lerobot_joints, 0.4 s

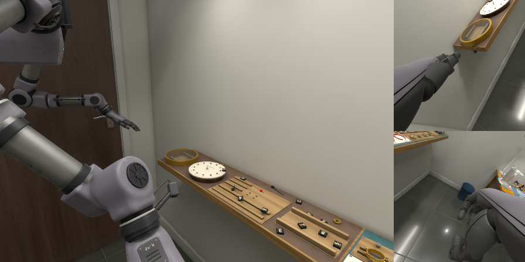R joints -47 61 84 7 -40 126, 210 -714 92, 13 2 -99, 10 -100 0, 16, tips 16 25 108, 23 68 110, 5 43 74, -11 40 66, -27 38 60. L joints -35 20 125 23 -52 -11, 290 298 107, 0 -1 -100, -94 33 0, 29, tips 56 -104 75, 30 -143 96, 5 -153 102, -20 -145 97, -44 -123 85. Torso joints 660. Base. Camera 111 -958 466, 46 85 -28, 88 -48 0
{"right_j1.pos": -46.8, "right_j2.pos": 60.6, "right_j3.pos": 83.8, "right_j4.pos": 7.0, "right_j5.pos": -40.0, "right_j6.pos": 125.9, "right_grip.pos": 16, "right_thumb_x.pos": 15.6, "right_thumb_y.pos": 24.9, "right_thumb_z.pos": 108.2, "right_index_x.pos": 22.8, "right_index_y.pos": 68.1, "right_index_z.pos": 109.7, "right_middle_x.pos": 5.0, "right_middle_y.pos": 43.4, "right_middle_z.pos": 74.5, "right_ring_x.pos": -11.3, "right_ring_y.pos": 39.9, "right_ring_z.pos": 66.2, "right_little_x.pos": -27.0, "right_little_y.pos": 37.6, "right_little_z.pos": 60.1, "left_j1.pos": -34.6, "left_j2.pos": 19.7, "left_j3.pos": 125.0, "left_j4.pos": 22.9, "left_j5.pos": -52.3, "left_j6.pos": -10.6, "left_grip.pos": 31, "left_thumb_x.pos": 55.6, "left_thumb_y.pos": -103.8, "left_thumb_z.pos": 74.6, "left_index_x.pos": 30.3, "left_index_y.pos": -142.9, "left_index_z.pos": 96.4, "left_middle_x.pos": 5.0, "left_middle_y.pos": -153.4, "left_middle_z.pos": 102.4, "left_ring_x.pos": -20.1, "left_ring_y.pos": -144.7, "left_ring_z.pos": 97.2, "left_little_x.pos": -44.4, "left_little_y.pos": -122.5, "left_little_z.pos": 85.1, "t1.pos": 660.5, "forward.pos": 0.0, "left.pos": 0.0, "turn_left.pos": 0.0}

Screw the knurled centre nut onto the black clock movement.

{"right_j1.pos": -46.5, "right_j2.pos": 60.7, "right_j3.pos": 83.8, "right_j4.pos": 7.2, "right_j5.pos": -40.2, "right_j6.pos": 125.8, "right_grip.pos": 17, "right_thumb_x.pos": 15.6, "right_thumb_y.pos": 24.3, "right_thumb_z.pos": 108.4, "right_index_x.pos": 22.8, "right_index_y.pos": 68.3, "right_index_z.pos": 109.7, "right_middle_x.pos": 5.0, "right_middle_y.pos": 43.3, "right_middle_z.pos": 74.8, "right_ring_x.pos": -11.3, "right_ring_y.pos": 39.9, "right_ring_z.pos": 66.5, "right_little_x.pos": -27.0, "right_little_y.pos": 37.6, "right_little_z.pos": 60.2, "left_j1.pos": -34.2, "left_j2.pos": 19.3, "left_j3.pos": 124.9, "left_j4.pos": 22.9, "left_j5.pos": -52.6, "left_j6.pos": -10.8, "left_grip.pos": 30, "left_thumb_x.pos": 55.4, "left_thumb_y.pos": -103.9, "left_thumb_z.pos": 74.6, "left_index_x.pos": 30.0, "left_index_y.pos": -142.8, "left_index_z.pos": 96.6, "left_middle_x.pos": 5.0, "left_middle_y.pos": -152.9, "left_middle_z.pos": 102.9, "left_ring_x.pos": -20.1, "left_ring_y.pos": -144.6, "left_ring_z.pos": 97.3, "left_little_x.pos": -44.2, "left_little_y.pos": -122.8, "left_little_z.pos": 85.3, "t1.pos": 660.5, "forward.pos": 10.0, "left.pos": -10.1, "turn_left.pos": 1.4}
